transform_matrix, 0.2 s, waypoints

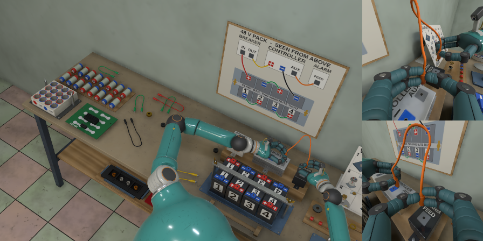R 658 -76 198, 52 80 -29, 84 -54 3, 3, tips 0 -13 130, 12 7 131, -12 9 131. L 631 16 191, 68 -69 -25, -72 -70 -1, 3, tips 0 12 131, 12 -7 131, -12 -10 132. Base. Camera -544 -437 1603, 49 48 -73, 74 -68 5
right matrix: 0.132 0.842 0.523 0.658 0.260 -0.538 0.802 -0.076 0.956 0.030 -0.290 0.198; gripper: 0.003; thumb: 0.000 -0.013 0.130; index: 0.012 0.007 0.131; middle: -0.012 0.009 0.131
left matrix: 0.165 -0.716 0.678 0.631 -0.186 -0.698 -0.692 0.016 0.969 -0.012 -0.248 0.191; gripper: 0.003; thumb: 0.000 0.012 0.131; index: 0.012 -0.007 0.131; middle: -0.012 -0.010 0.132
base: 0.000 0.000 0.000

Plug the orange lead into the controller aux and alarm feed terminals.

right matrix: 0.130 0.841 0.525 0.660 0.261 -0.539 0.801 -0.077 0.957 0.033 -0.290 0.174; gripper: 0.000; thumb: 0.000 0.010 0.111; index: 0.012 -0.012 0.117; middle: -0.012 -0.012 0.117
left matrix: 0.163 -0.716 0.679 0.631 -0.185 -0.698 -0.692 0.017 0.969 -0.012 -0.246 0.176; gripper: 0.000; thumb: 0.000 -0.008 0.116; index: 0.012 0.008 0.120; middle: -0.012 0.008 0.120
